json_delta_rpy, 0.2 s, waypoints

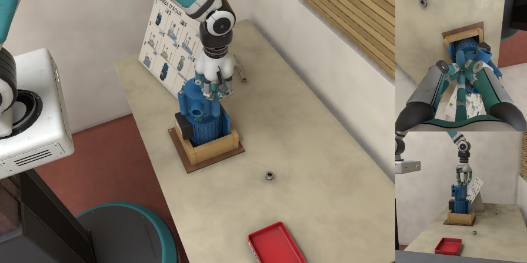R 550 6 276, -3 7 -100, -39 92 7, 10, tips 0 -13 146, 13 -4 147, 7 11 147, -7 11 147, -12 -3 147. Base. Camera 305 -639 973, 17 60 -78, 93 -36 -8

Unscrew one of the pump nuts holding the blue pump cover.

{"arm": {"position": {"x": -0.1, "y": 0.0, "z": -1.9}, "rotation": {"roll": 0.4, "pitch": -1.7, "yaw": 26.5}, "grip": 0.00, "thumb": {"thumb_x": 0.0, "thumb_y": 3.1, "thumb_z": -1.4}, "index": {"index_x": -5.7, "index_y": -1.2, "index_z": -2.6}, "middle": {"middle_x": -0.9, "middle_y": -5.0, "middle_z": -2.0}, "ring": {"ring_x": 1.9, "ring_y": -2.5, "ring_z": -2.2}, "little": {"little_x": 4.0, "little_y": 0.0, "little_z": -2.0}}, "base": {"forward": 0.0, "left": -0.1, "turn_left": 0.0}}
